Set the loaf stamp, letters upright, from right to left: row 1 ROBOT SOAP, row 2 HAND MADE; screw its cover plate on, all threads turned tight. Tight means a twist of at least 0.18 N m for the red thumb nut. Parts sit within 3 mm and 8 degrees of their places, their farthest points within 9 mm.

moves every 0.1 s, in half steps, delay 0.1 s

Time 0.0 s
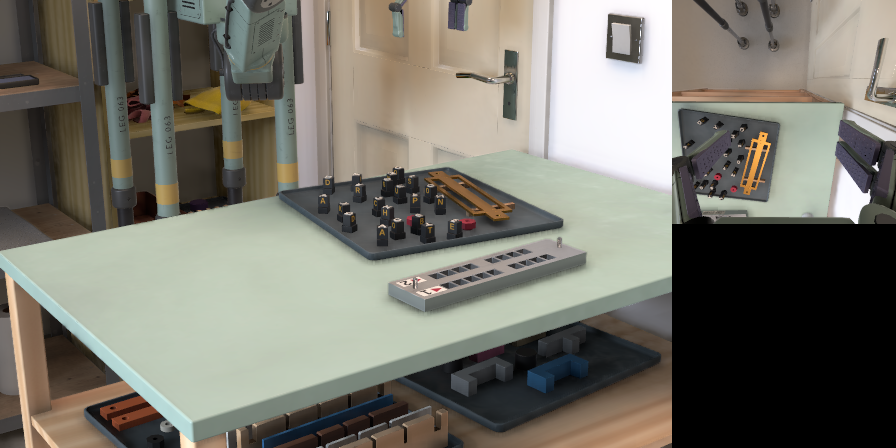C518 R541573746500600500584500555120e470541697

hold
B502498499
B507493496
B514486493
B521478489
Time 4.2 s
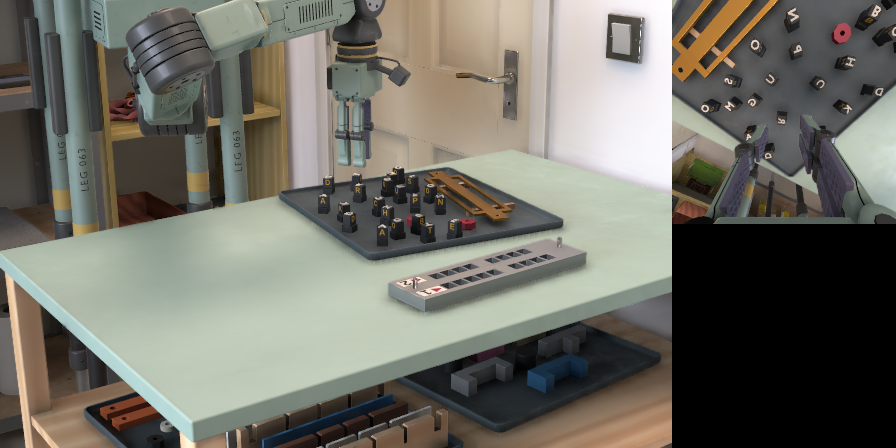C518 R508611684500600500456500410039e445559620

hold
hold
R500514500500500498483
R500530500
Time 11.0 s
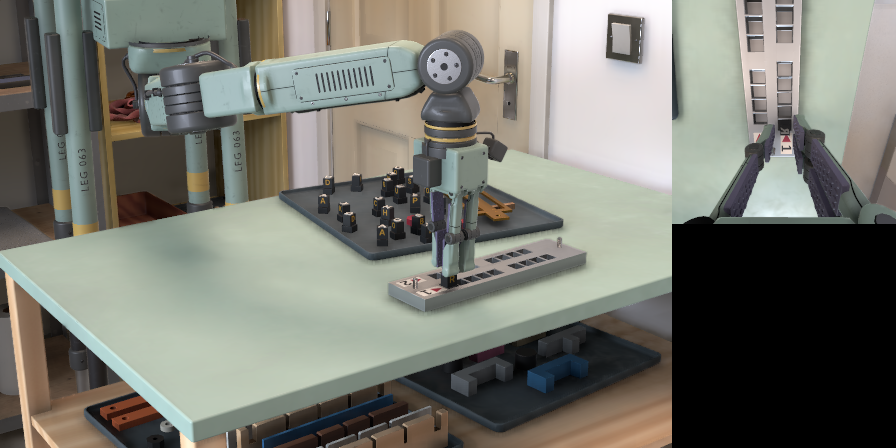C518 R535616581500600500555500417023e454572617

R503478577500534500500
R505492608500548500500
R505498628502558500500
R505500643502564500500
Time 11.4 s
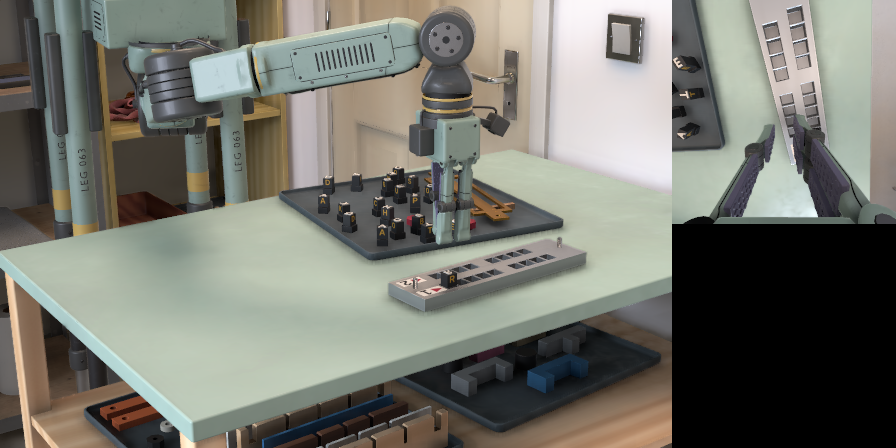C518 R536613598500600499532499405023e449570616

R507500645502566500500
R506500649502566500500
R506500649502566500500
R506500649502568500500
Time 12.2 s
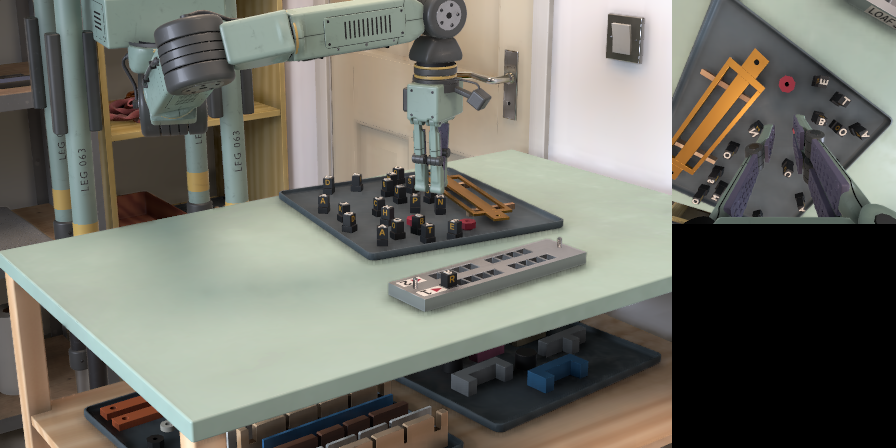C518 R537614658500600499441499419023e453560620

R505508608502548500500e554500517
R504508581502536499500e540496515
R502504554502524499500e528502511
R502502527502514500500e518510504
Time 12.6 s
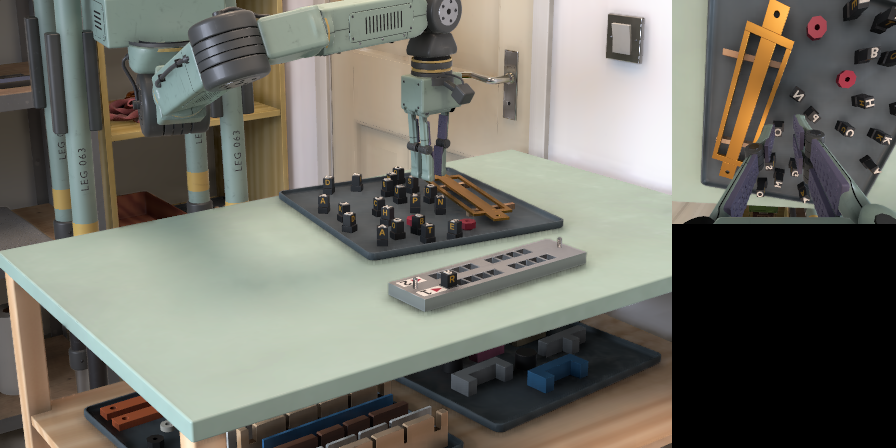C518 R537616679500600499419500441023e464560624

hold
R501500502
hold
hold
R500518500
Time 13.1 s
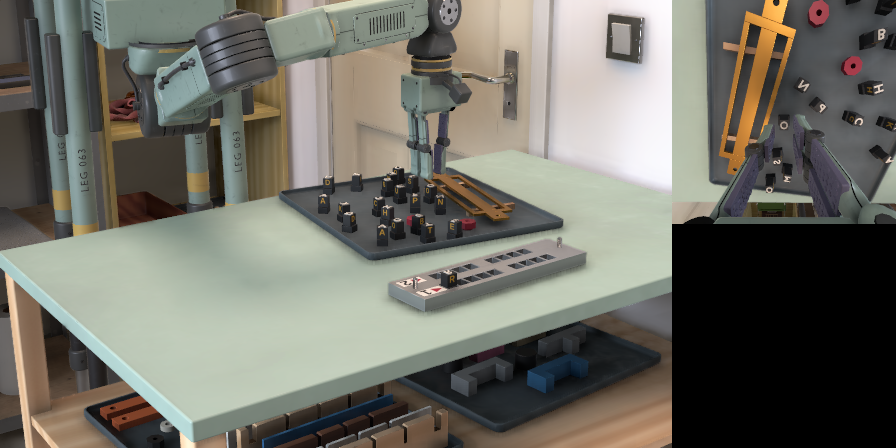C518 R537616681500600500417500444023e467561625

R500534500
R500536500
R500524500500498500486
R500514500
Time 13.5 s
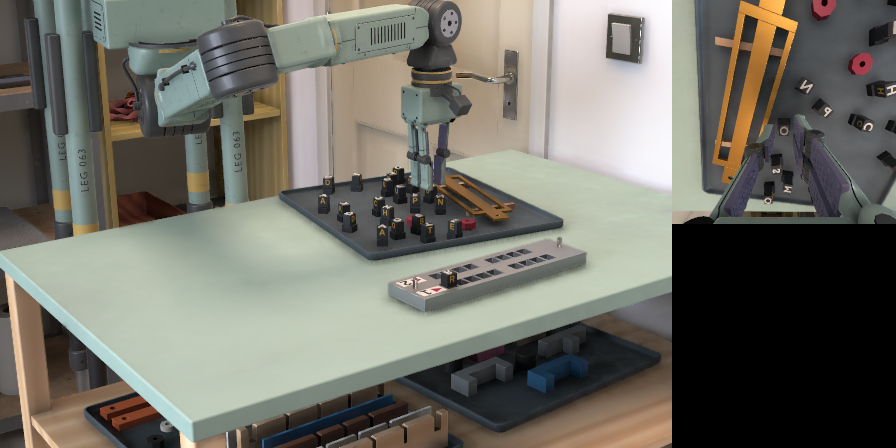C518 R537622681500600500417500444023e467564624

hold
R500502498
hold
hold
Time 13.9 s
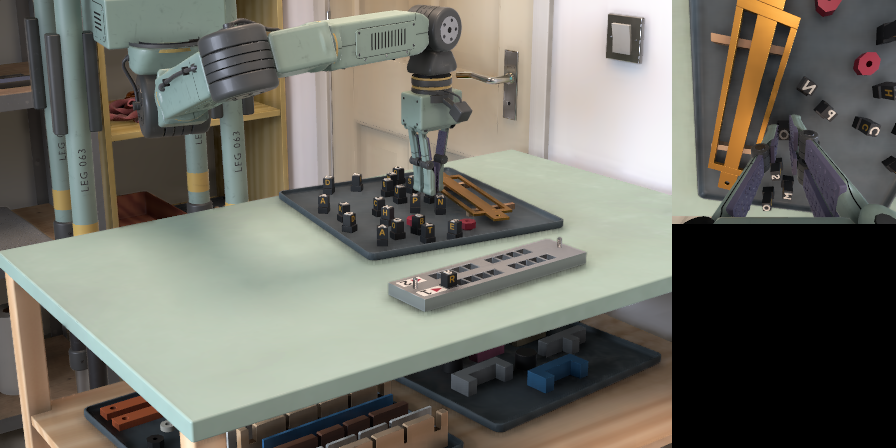C518 R537623681500600500417500444012e467564624

R500500500500500500496
hold
hold
R500486500500500500504
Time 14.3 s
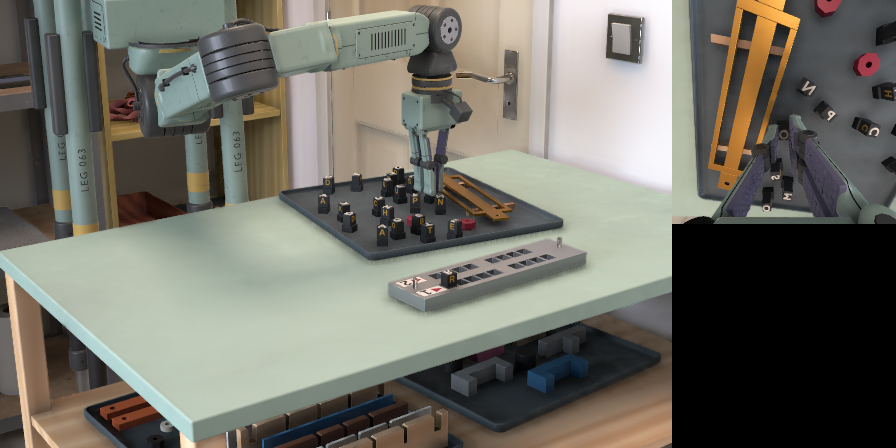C518 R537623681500600500417500444012e467564624

R500468500
R500446498500502500500
R500434490500506500500
R499448469500514500500
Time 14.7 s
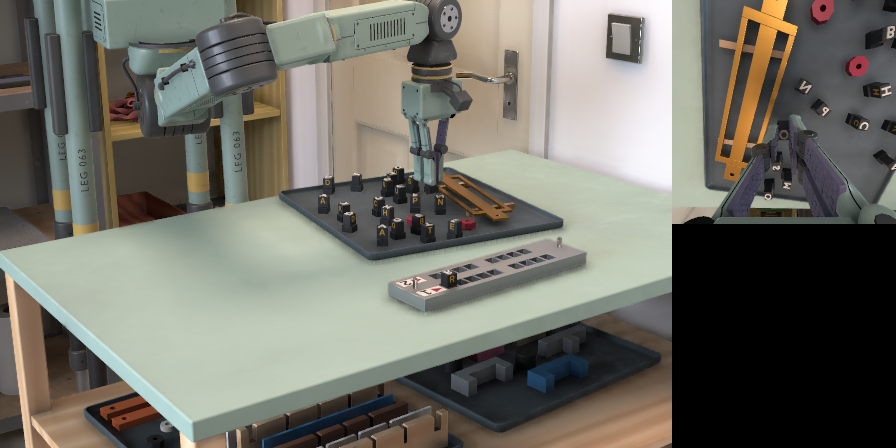C518 R537615681500600500417500445012e466560625

R499466442500526500500
R501486410500540500500e457500484
R500496387500550500500
R500502377500556500500
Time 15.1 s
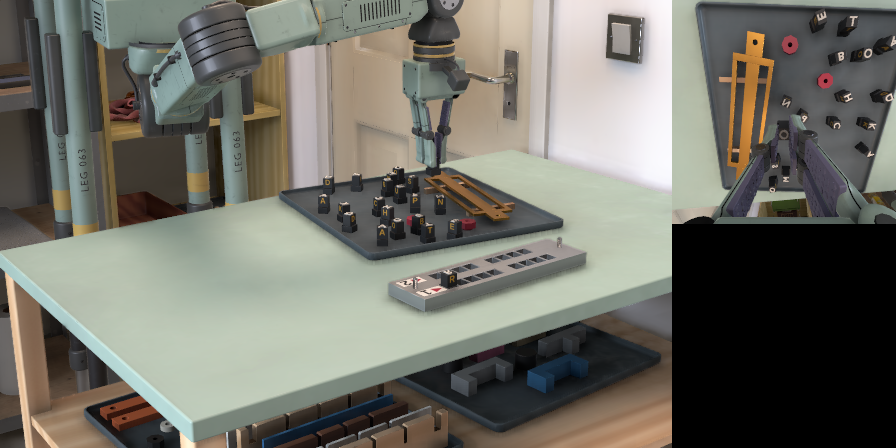C518 R537609670500600500408500460012e460558624

R500502370500558500500
R500500369500558500500
R500500369498558500500
R500500370498558501500
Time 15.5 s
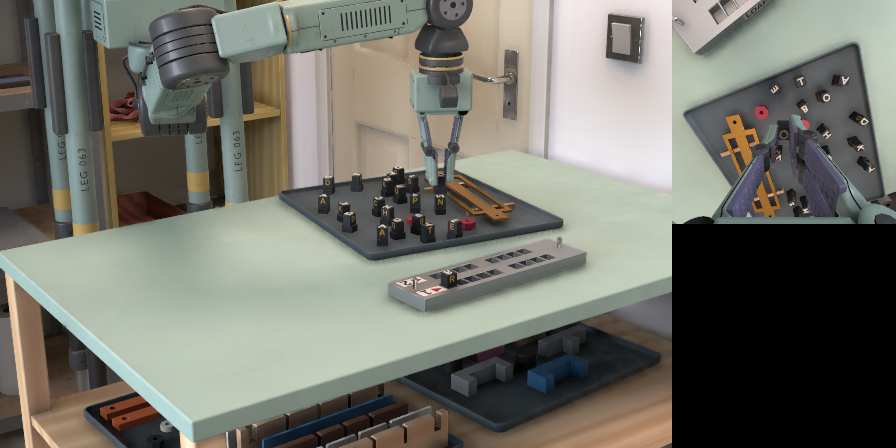C518 R538609640500600502400500505012e449558620

R498502368498560501500
R500506370498558500500e499512496
R500508370498558500500
R501510373498558500500
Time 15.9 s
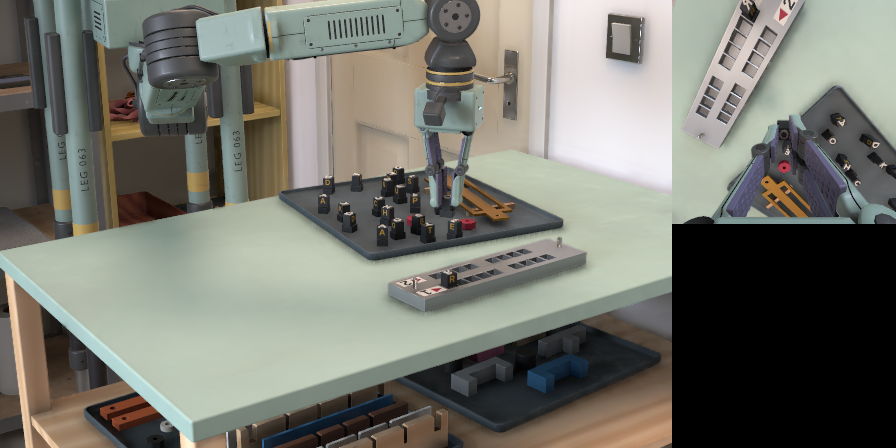C518 R538609612500600501411499546012e449560620

R502510379498554500500
R500510395498548500500
R502510414498538501500
R502506441496526501500
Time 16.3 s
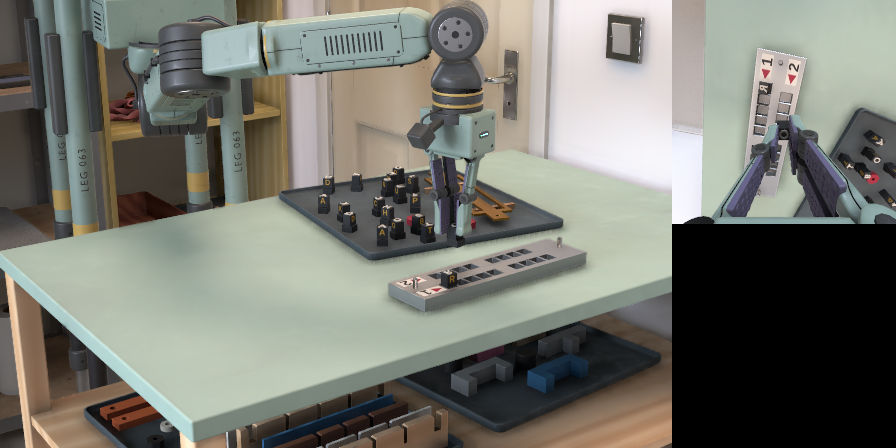C518 R538611591500600502432499573012e454563620

R502504466498516500500
R501502486498508500500
hold
hold
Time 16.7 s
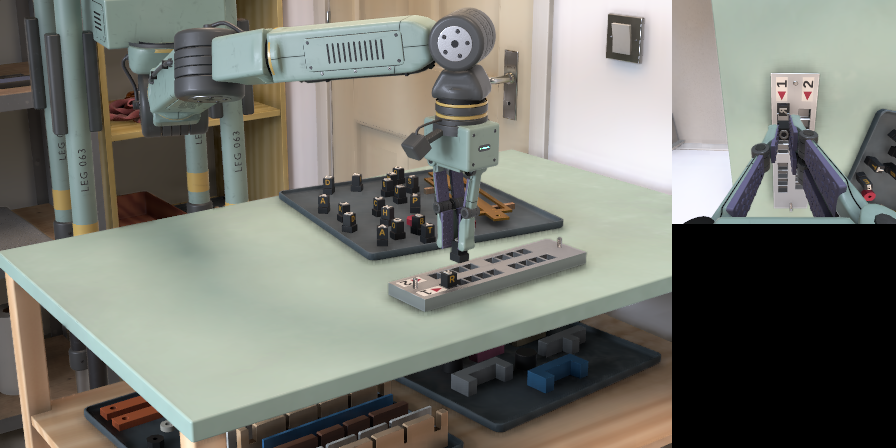C518 R538612582500600501443500582012e458564620

hold
R502512500
R504524501
R502530500
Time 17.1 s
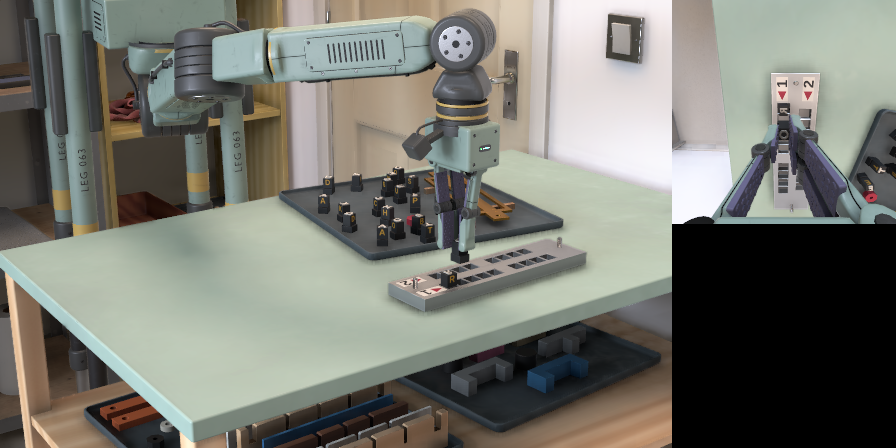C518 R539613582500600500443500582012e458564620

R502528500
R500524500
R500520500
R500516500
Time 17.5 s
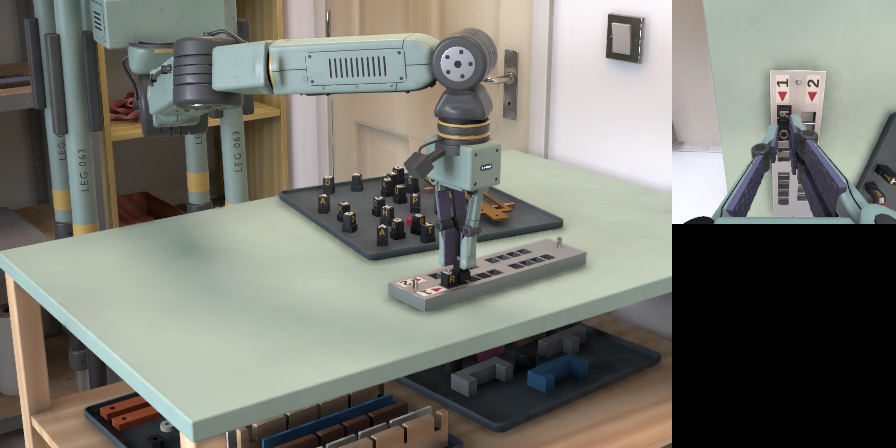C518 R539619582500600500442500582012e457567619

R500516500
R500514500
hold
R500502500
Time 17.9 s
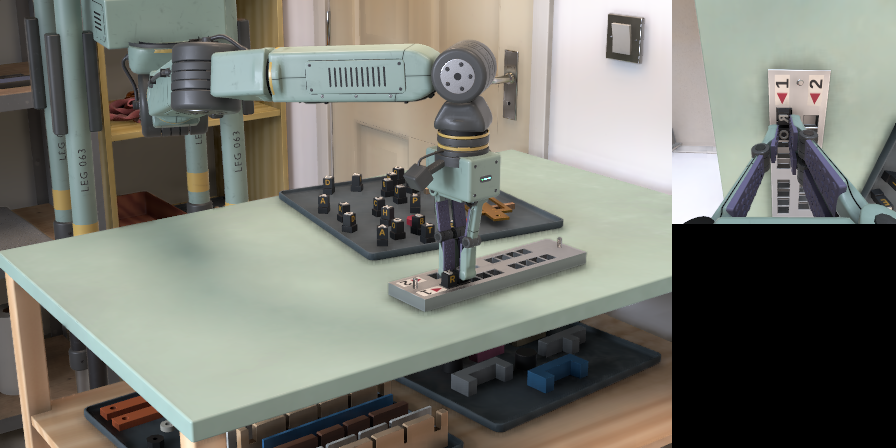C518 R539622582500600500443500582012e457568619

hold
hold
R500502500500500500511
hold
hold
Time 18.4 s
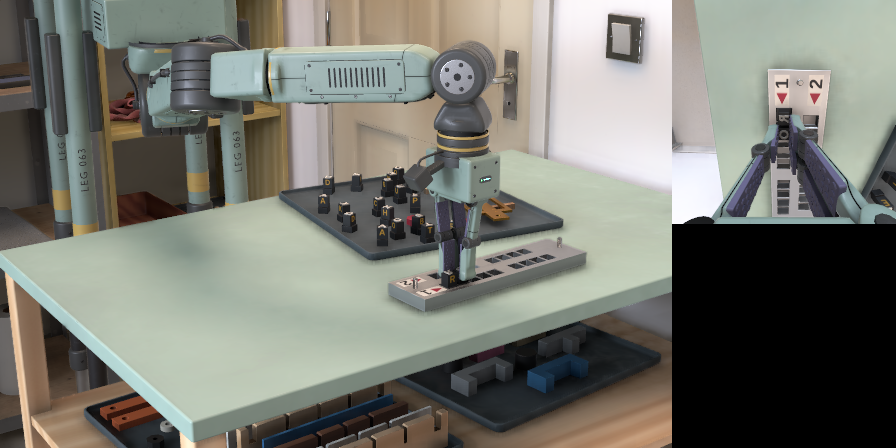C518 R539622582500600500442500582012e457568619

hold
hold
hold
R500492500
R500480500
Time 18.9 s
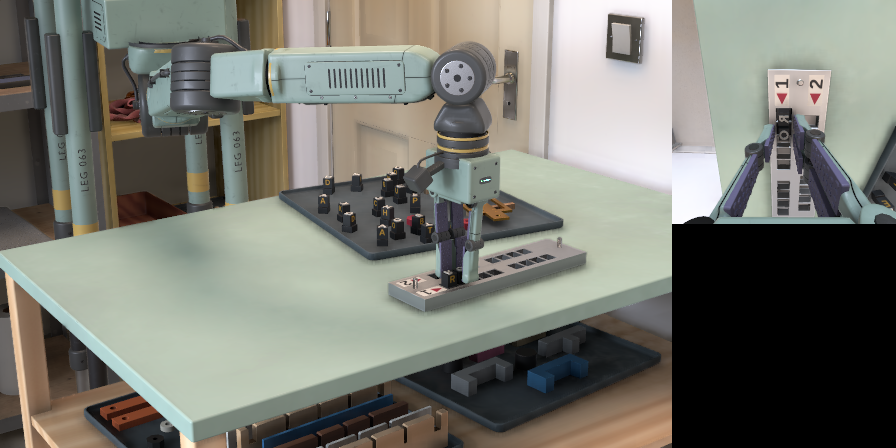C518 R539622582500600500442500582023e457568619

R501466506
R498456516500498500500
R496460536500496500500
R492476562500494500500
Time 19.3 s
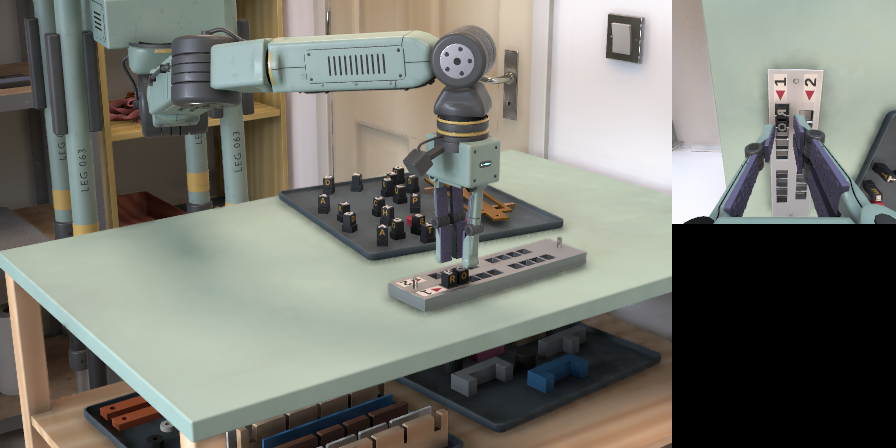C518 R539616583500600500442500582023e457565620

R490490588500492500500
R485498607502492500500
R484500620502490500500
R483500623502490500500e465484500
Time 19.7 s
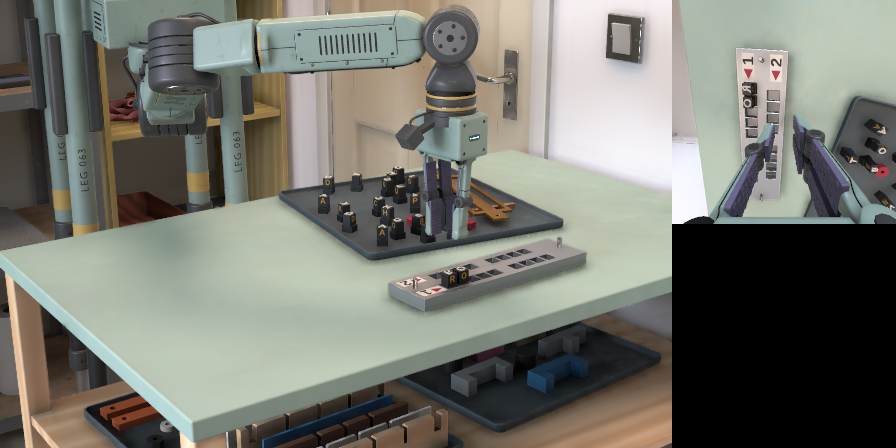C518 R536613600500600500438500578023e448560620

R483504623502490500500e475504494
R483506623502490500500e484520490
R487512608502492500500
R489512592502492500500
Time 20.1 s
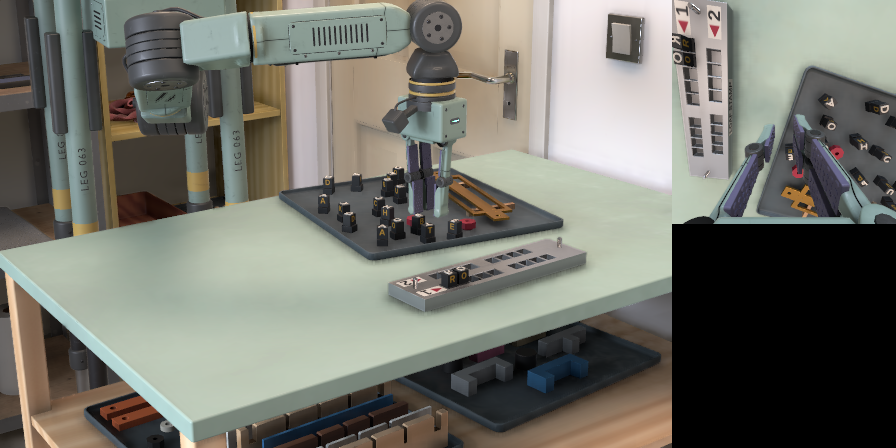C518 R532614625500600499432501574023e442559619

R492510570502494500500
R493508546502496500500
R498506526
hold
